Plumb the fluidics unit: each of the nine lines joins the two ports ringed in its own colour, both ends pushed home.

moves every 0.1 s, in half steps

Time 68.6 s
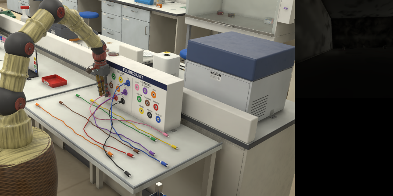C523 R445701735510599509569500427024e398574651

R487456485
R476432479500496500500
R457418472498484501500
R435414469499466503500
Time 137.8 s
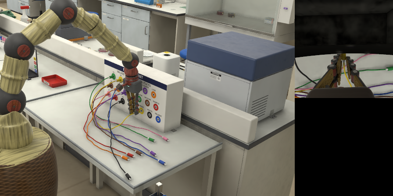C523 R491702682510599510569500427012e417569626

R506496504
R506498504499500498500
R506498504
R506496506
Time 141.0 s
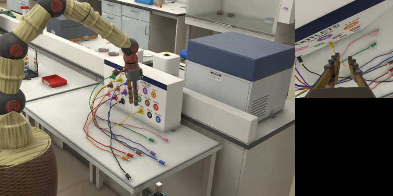C523 R491683669511599504530500405024e408561618

R540518423499570504500
R544526429499568504500
R542534431499568504500
R543538433499568504533
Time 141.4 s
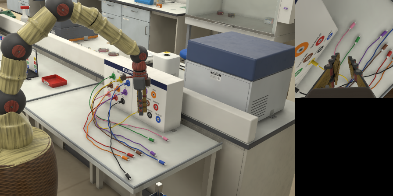C523 R501690654508600499481501402024e415564615

R540542436501568502500
R537548439501566502500
R534560444501556502500
R528570453501542502500
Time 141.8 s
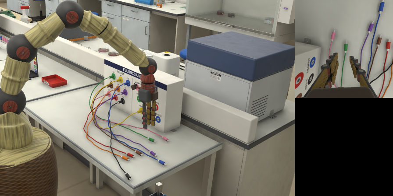C523 R509701642504600497442500419039e425570614

R518560471500522500500
R506540487
R499518498
R496504499
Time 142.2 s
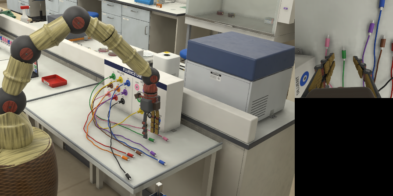C523 R511709640504600497437500422057e431575614

hold
hold
hold
hold
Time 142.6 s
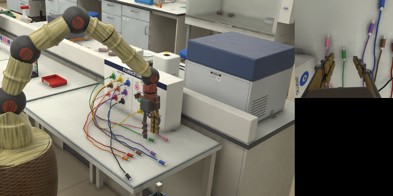C523 R511709640504600497437500422057e431575614

R496496501
hold
R496494501
hold
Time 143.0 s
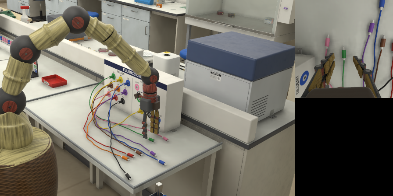C523 R511709640504600497437500422057e431574614

R496496501
hold
R497498499500500500467
R497500499500502500500
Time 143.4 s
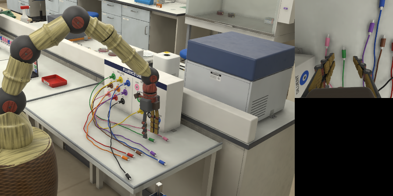C523 R510709640504600497437500422057e431574614

hold
R498502501
R498502501
R497502499
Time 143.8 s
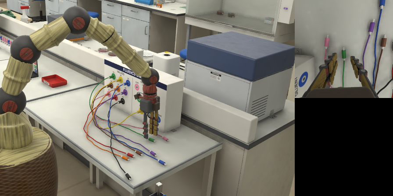C523 R511710640504600497436500423037e431575614

R497500499
R497502499500502500500
R497506499
R497512499
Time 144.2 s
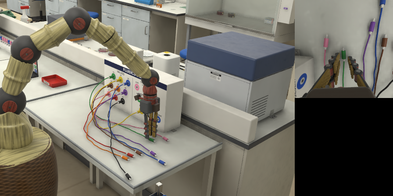C523 R511712640504600497436500423024e432576614

R498516501
R496516501
R498510501
R497506499
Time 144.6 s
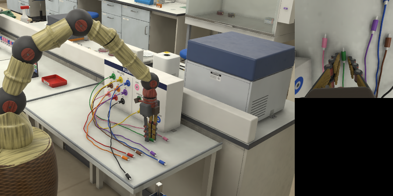C523 R510715640503600497436500423024e434577615

R497502499
hold
hold
R497502499500500500476
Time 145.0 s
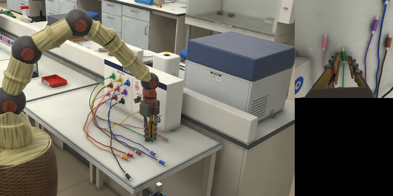C523 R510715640504600497436500423024e434577615

hold
R497504499
hold
hold
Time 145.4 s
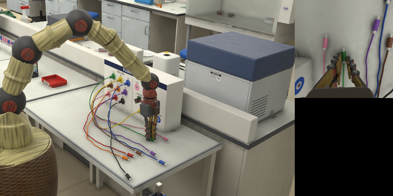C523 R511715640504600498436501423013e434578614

hold
hold
hold
hold
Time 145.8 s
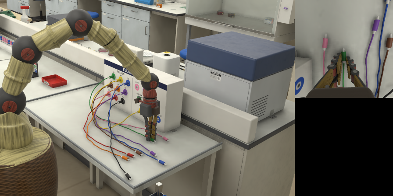C523 R511715640504600498436501424012e434578614

hold
hold
hold
hold
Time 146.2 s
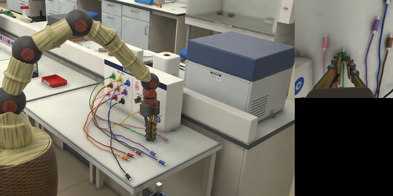C523 R511715640504600498436501424012e434578614

hold
hold
hold
R492488501
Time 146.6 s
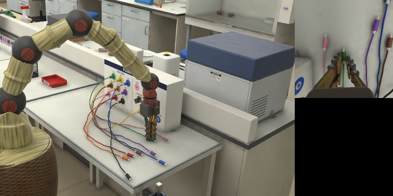C523 R511715640504600498436501424012e434578614

R487470504498498501500
R480444522499488498500
R470430537500474500500
R463436548500456500500
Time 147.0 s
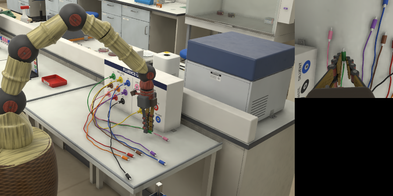C523 R507707644505600497443501418012e428572615

R463452553498442501500
R463464553498434501500
R463468553501432502500
R461470553501432502500
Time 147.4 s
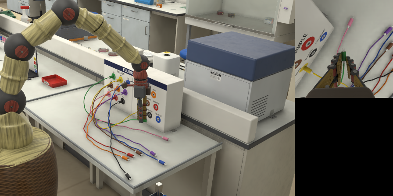C523 R499698656505600499489500401012e420568617

R459472554501434502500
R460472556500434500500
R461472555500432500500
R464472556501432502500
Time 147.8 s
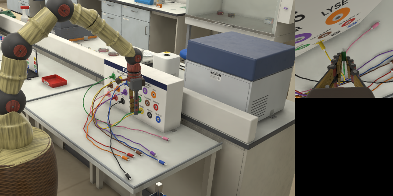C523 R491693667505600501536499407012e415565620

R465472558503434501500
R467472566503444501500
R475472570500456500500
R491478560500474500500
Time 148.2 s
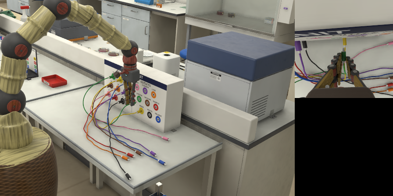C523 R485688681504600503568499426012e411564624

R503488541
R506494519
hold
hold
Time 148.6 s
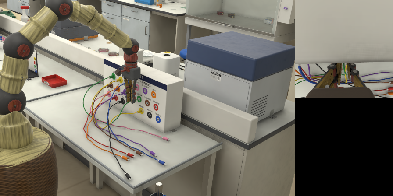C523 R486687685504600504569500428012e412565626

hold
hold
hold
R501496497
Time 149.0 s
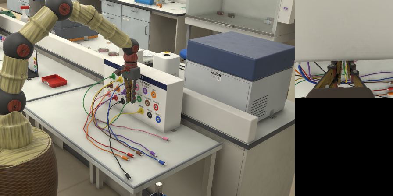C523 R486687685504600504569500427012e412565626

R503496495
hold
hold
hold
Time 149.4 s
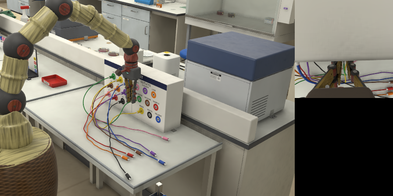C523 R486687685504600504569500427012e412565626

hold
R503498501
R506498504499500503500
R507498508
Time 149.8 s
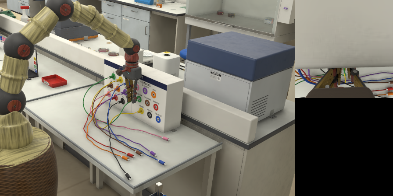C523 R487687685503600503569500427012e413566627

R509498508
R506496504
R506494504
R506496504
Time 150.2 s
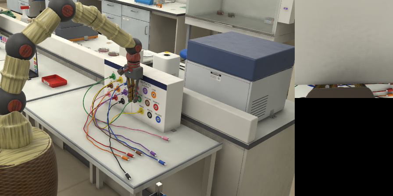C523 R489687687503600503569500427012e415567628

R508496504501498497500
R508496506
R508496506
R511496509
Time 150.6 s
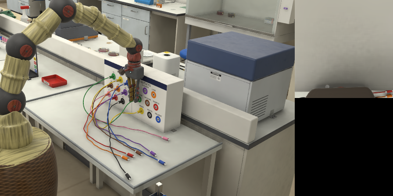C523 R490687688503600503569500428012e415567629

R511494509
R511494509
R512496511
R509496508
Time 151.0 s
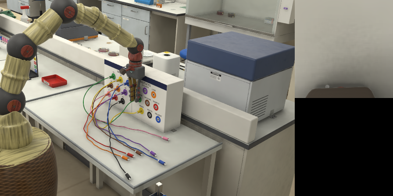C523 R491687689503600502569500428012e417569630

R500496500
R499498496502500499500
R496498495
hold
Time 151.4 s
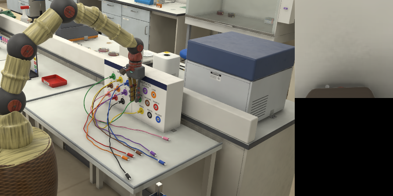C523 R491687689503600503569500428012e416568629

hold
hold
R497498497500500500513
hold
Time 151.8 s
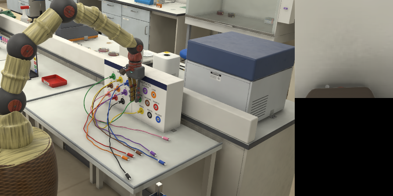C523 R491687689504600504569500428012e416568629

hold
hold
R499496498
hold
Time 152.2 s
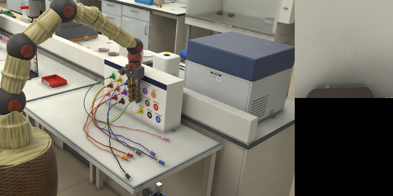C523 R490687689503600503569500428025e416568629

R499490496
R499478496
R498454494500502500500
R496428489500506500500
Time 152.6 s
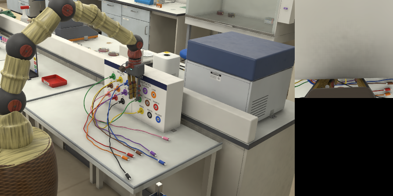C523 R490682688503600503569500427025e414566628

R505416471500520500500
R522420446501538502500
R540452423501552502500
R551494411501560502500
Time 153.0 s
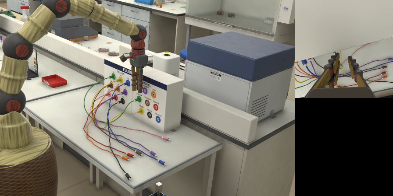C523 R495669677504600503546501411025e411561621

R554528410500562500500
R557540411500562500500
R555542412502562499500
R553542413501562497500
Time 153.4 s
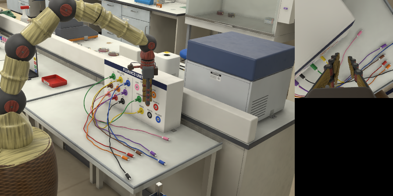C523 R507678659504600502503502400025e418564616

R552548415499562498500
R554552421499562498500
R554566434501562497500
R552580449501560497500
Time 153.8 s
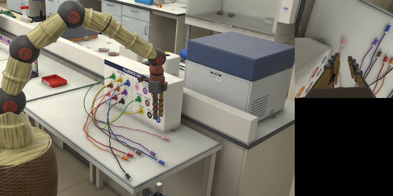C523 R518688645505600501465503406025e427569612

R545588470499550498500
R537588490499534498500
R525574504499516496500
R513550508
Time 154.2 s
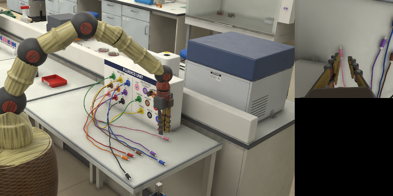C523 R527707642505600499441502419025e439580614

R503524509499500498500
R499506504
hold
hold
